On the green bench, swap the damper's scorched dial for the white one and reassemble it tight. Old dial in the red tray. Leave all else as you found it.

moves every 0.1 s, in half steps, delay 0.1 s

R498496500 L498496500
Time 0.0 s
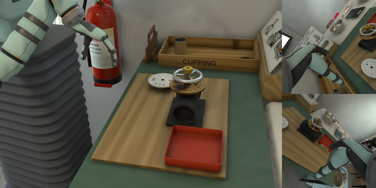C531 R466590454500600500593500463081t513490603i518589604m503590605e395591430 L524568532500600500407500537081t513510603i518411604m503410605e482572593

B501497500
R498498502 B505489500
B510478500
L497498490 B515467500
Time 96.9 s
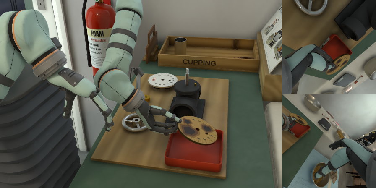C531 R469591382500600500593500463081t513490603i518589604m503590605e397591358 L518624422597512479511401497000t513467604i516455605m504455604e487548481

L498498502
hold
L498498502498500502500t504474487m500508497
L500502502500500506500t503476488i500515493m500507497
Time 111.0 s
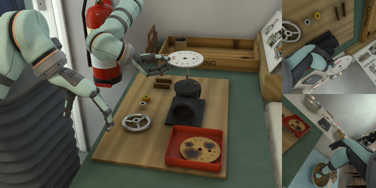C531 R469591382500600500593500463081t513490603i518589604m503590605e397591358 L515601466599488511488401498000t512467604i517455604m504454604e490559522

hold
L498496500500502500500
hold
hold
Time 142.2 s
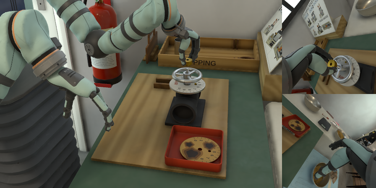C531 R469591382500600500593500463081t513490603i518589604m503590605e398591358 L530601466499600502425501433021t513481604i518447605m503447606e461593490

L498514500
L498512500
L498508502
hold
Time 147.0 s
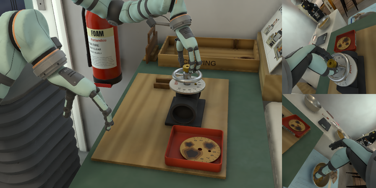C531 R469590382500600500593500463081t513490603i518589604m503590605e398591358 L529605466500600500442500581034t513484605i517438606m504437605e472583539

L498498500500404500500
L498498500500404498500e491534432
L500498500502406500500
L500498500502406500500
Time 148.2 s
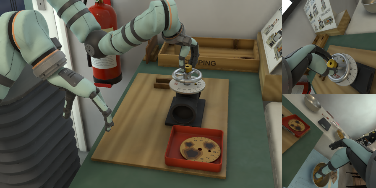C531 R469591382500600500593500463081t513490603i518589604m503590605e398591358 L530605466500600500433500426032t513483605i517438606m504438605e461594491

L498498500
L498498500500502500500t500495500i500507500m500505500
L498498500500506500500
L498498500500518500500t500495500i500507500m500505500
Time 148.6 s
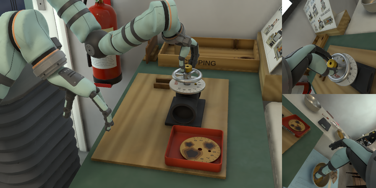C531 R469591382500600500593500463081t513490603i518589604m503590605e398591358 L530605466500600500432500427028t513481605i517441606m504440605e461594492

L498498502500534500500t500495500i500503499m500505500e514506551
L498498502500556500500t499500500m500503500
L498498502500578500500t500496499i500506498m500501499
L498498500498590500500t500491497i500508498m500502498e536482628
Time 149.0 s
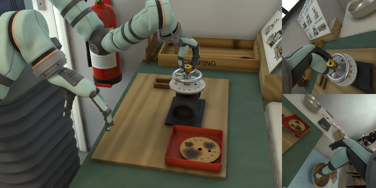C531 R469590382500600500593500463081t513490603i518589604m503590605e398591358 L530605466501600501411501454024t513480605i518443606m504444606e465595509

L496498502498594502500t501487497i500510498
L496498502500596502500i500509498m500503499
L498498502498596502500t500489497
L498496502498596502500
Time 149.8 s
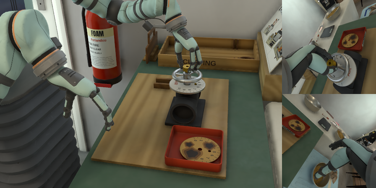C531 R469590382500600500593500463081t513490603i518589604m503590605e398591358 L529605466500600501437499578021t514477604i519445606m503443605e473582540

L500496502498594500500
L502496502500596500500e537472457
L502496502500596500500
L500496502500588500500
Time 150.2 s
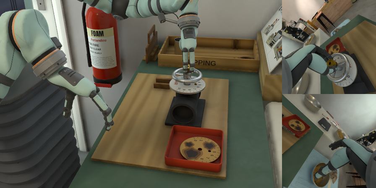C531 R469590382500600500593500463081t513490603i518589604m503590605e398591358 L529605466500600500504500600021t514478604i519445606m503444605e479576536

L500496500500576500500
L500496500500554500500
L500496500500526500500
hold
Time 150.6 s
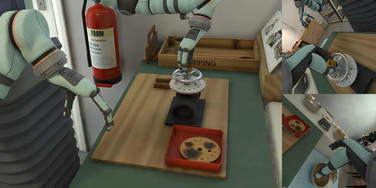C531 R469590382500600500593500463081t513490603i518589604m503590605e398591358 L529605467500600499557501582021t514478604i519445606m503444605e486569525

hold
hold
L500496498500496500500t499495499i499504499m500502499
L500496498500488500500t500501500i500501500m500501500
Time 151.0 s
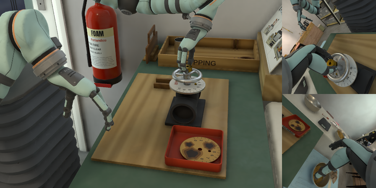C531 R469590382500600500593500463081t513490603i518589604m503590605e398591358 L529605467500600500559501580021t514478604i519445606m503444605e486569524

L500496498500474500500i500499500m500499500
L500496498500458500500t500501500i500498500m500498500
L498496498500434500500t500501500i500498500m500497500
L498496498500414500500t500502500i500498500m500496500e462538551
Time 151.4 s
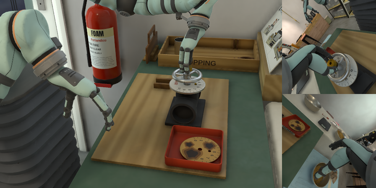C531 R469591382500600500593500463081t513490603i518589604m503590605e398591358 L529605466499600500529500596026t514481604i519443606m503442605e482573532

L498496500500408498500t500503500i500497500
L496496500500406498500
L498498500498406500500t500501500i500496500e470524526
L500498498498408500500t499500500i499498500
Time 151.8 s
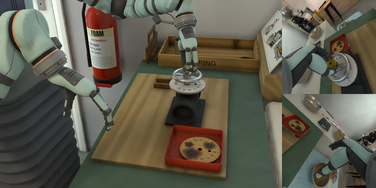C531 R469590382500600500593500463081t513490603i518589604m503590605e398591358 L529605466500600501466499594031t514483604i519440606m503439605e476578540

L500498498500408500500e485524493
L498498498500406500500
L500496500500406500500t499500500
L500496500500406500500e495530436
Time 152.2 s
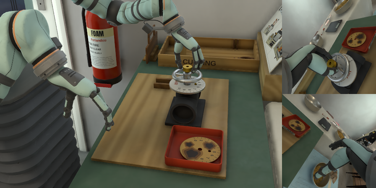C531 R469590382500600500593500463081t513490603i518589604m503590605e398591358 L529605466499600500413500549031t513483604i518438606m503439605e472583539

L500498500502404500500
L500498500502404500500
L500496500502406500500
L498496500504408500500
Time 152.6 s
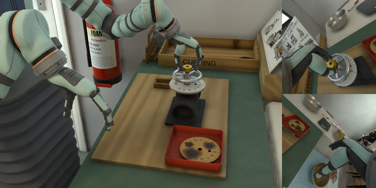C531 R469590382500600500593500463081t513490603i518589604m503590605e398591358 L530605466500600498402499478032t513483604i518438606m503439605e470590523

L498498500504418500500
L496498500504434500500
L496500500504462502500
hold
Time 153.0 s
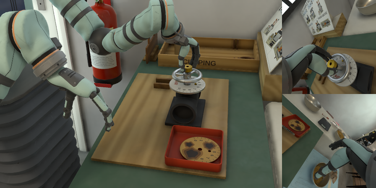C531 R469591382500600500593500463081t513490603i518589604m503590605e398591358 L530605466500600499429500429032t513483604i518438606m503439605e464594497

L498498502502498500500
hold
L496498500500502500500t500497500i500505499m500502500
L498498500500506500500t500495500i500507499m500505500
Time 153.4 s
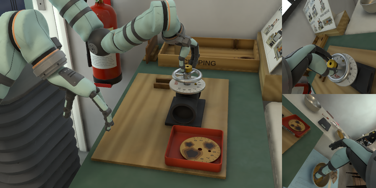C531 R469590382500600500593500463081t513490603i518589604m503590605e398591358 L530605466500600500431500428032t513483604i518439606m503439605e463593494

L498498502500510500500
L498496502500524500500t500496500i500505500m500505500
L498496502500544500500t500501500i499500500m501500500e521500567
L498498502500566500500t500496499i500502499m500501499
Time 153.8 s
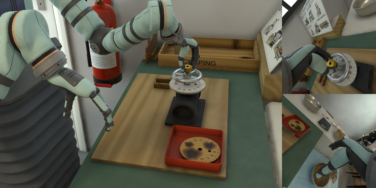C531 R469591382500600500593500463081t513490603i518589604m503590605e398591358 L530605466501600500421501439023t513479605i518444606m503443606e464594498

L498498502500584502500t500492498i500505498m500502499
L496498502498594502500t500489497i500506498m500503499
L496496502498596502500
L498496502498594500500i500506499m500503499
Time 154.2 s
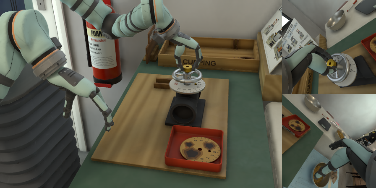C531 R469590382500600500593500463081t513490603i518589604m503590605e397591358 L529605466500600501400500508021t514478604i518444605m504443605e472588528

L498496502498594500500t499491498
L498496504498594500500
L498496504498594500500
L500496502498594500500
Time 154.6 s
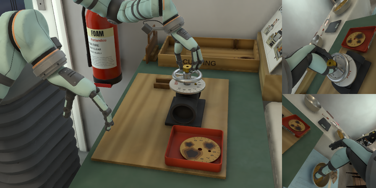C531 R469590382500600500593500463081t513490603i518589604m503590605e397591358 L529606466500600501424500565021t514477604i518444605m503443605e473582540

L500496502500596500500e520478495
L500496502500594500500
L502496502498594502500
L502496502498594502500
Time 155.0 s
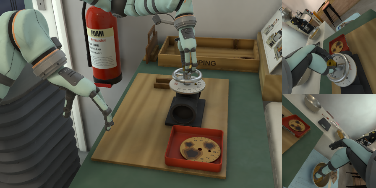C531 R469590382500600500593500463081t513490603i518589604m503590605e398591358 L529605466500600500496500600021t514478604i518445605m503443605e479574539

L500496500500592500500
L500496500500584500500
L502496500500568500500
L500496498500540500500
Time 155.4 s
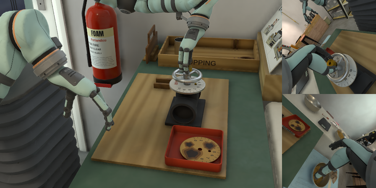C531 R469590382500600500593500463081t513490603i518589604m503590605e398591358 L529606467499600500550501587021t514477604i518445605m503443605e485569530

hold
hold
L500496498500496498500t498493499i499505499
L500496498500490500500t499498500i500502500m500501500
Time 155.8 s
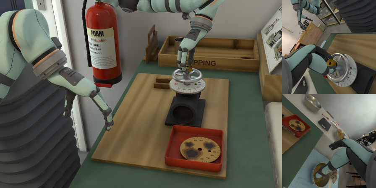C531 R469590382500600500593500463081t513490603i518589604m503590605e398591358 L529606467500600500559500581021t514477604i518445605m503443605e487567525

L500496498500472500500t500501500i500499500m500499500
L500496498500452500500t500501500i500499500e480526532
L500496498500426500500t500502500i500498500m500498500
L498498498500406500500t500502500i500498500m500497500
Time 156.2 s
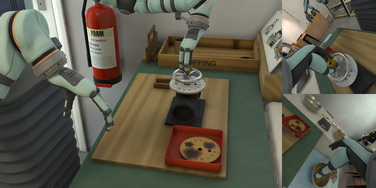C531 R469591382500600500593500463081t513490603i518589604m503590605e398591358 L529605466500600500534500594024t514480605i519443606m503443605e484570530

L496496500500398498500t500502500i500497500e460530555
L496496500498398498500
L498496498498398500500i500497500m500499500
L500498498500396500500t499501500i499498500m500499500e484522503
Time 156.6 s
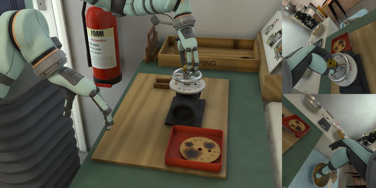C531 R469590382500600500593500463081t513490603i518589604m503590605e397591358 L529605466500600500458500591029t514482605i519440606m503440605e476576542

L500498498500396500500
L500498498500396500500
L500496500500396498500e497534436
L500496500502396498500
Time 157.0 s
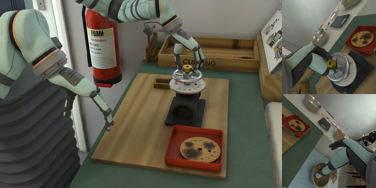C531 R469590382500600500593500463081t513490603i518589604m503590605e398591358 L529606466499600499406500533031t513482605i518438606m503439605e474581539

L500496500502394500500
L500496500502398500500
L500498500502410500500
L498500500504426500500
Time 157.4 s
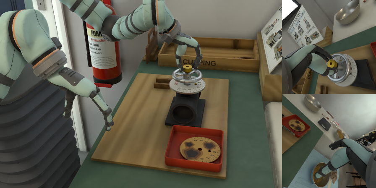C531 R469590382500600500593500463081t513490603i518589604m503590605e398591358 L530605466500600498410500457031t513482605i518438606m503439605e471590517

L494500500504458502500
L494498500504488502500
hold
hold
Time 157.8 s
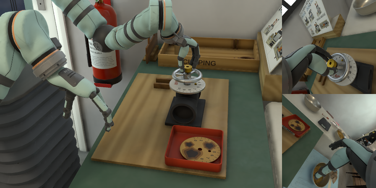C531 R469590382500600500593500463081t513490603i518589604m503590605e398591358 L530605466500600500424500435031t513482605i518438606m503439605e466593501

L498498502500500500500
L498498500
L498498500500502500500t500494500i500506500m500504500
L498496500500506500500
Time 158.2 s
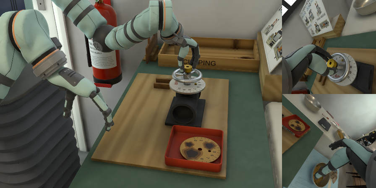C531 R469591382500600500593500463081t513490603i518589604m503590605e398591358 L530605466500600500424500435030t513482605i518439606m503439605e466593501

L500496502500518500500i500506500m500504500
L500496502500536500500t499500500i500504500m500505500
L498496502500560500500i500501499e535476598
L496498502498586500500t499499499i500502499m501500500
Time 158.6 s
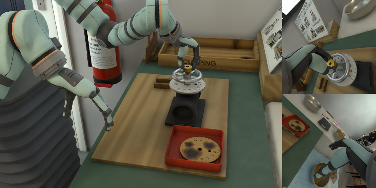C531 R469591382500600500593500463081t513490603i518589604m503590605e398591358 L530605466501600501412501452023t513480605i518444606m503443605e468592508

L496498502498600502500t500493499i500504499
L496498502500604502500t501489498i500507499m500501499
L496498502500606500500t501487497i500509498m500503499
L496496502498606500500t500488497
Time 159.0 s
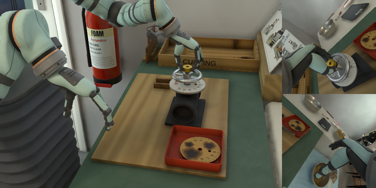C531 R469590382500600500593500463081t513490603i518589604m503590605e398591358 L529606466500600501406500535021t514478605i518444606m503443605e475580538

L498498502498604502500m500504499
L498498504498604502500e508474521
L500496504498604500500
L500496502498604500500
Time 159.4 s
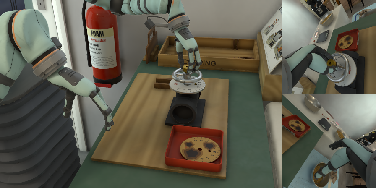C531 R469590382500600500593500463081t513490603i518589604m503590605e398591358 L529606466500600501451499587020t514477604i519445606m503443605e476575544

L500496502498604500500e531484454
L500496502498604500500
L500496500500598500500
L500496500500586500500
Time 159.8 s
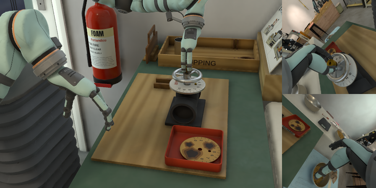C531 R469590382500600500593500463081t513490603i518589604m503590605e398591358 L529606467500600500535500594021t514477604i519445606m503444605e484569533

L500496500500560500500
L500496500500528500500
hold
hold
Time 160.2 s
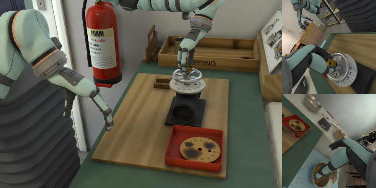C531 R469590382500600500593500463081t513490603i518589604m503590605e398591358 L529606467500600499560501580021t515477604i519445606m503444605e487566526

L500496498500496500500t498492498i499507498m500503499
L500496498500490500500t499497500i500502500m500501500
L498496498500474500500t500501500i500499500m500499500
L498498498500454500500t500501500i500499500m500498500
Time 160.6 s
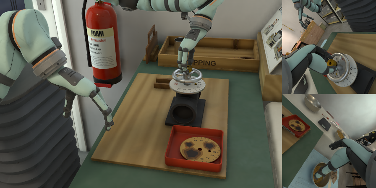C531 R469590382500600500593500463081t513490603i518589604m503590605e398591358 L529605467500600499555501584022t514479605i519444606m503444605e487566527

L498498498500428500500t500501500i500498500m500498500
L498498500500410500500t501501500i500497500m500497500
L498496500500402500500t501504500i500496500m500496500e464526555
L498496500500402500500
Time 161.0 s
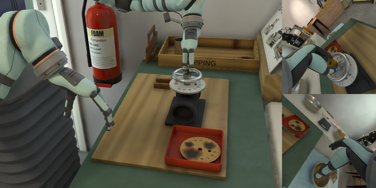C531 R469590382500600500593500463081t513490603i518589604m503590605e398591358 L529606466500600501489499599028t515481605i519441606m503440605e479572541

L498496498500402498500t499502500i500497500
L498498498498400498500i499498500e483518511
L500498498498400500500
L500498498500400500500t499500500
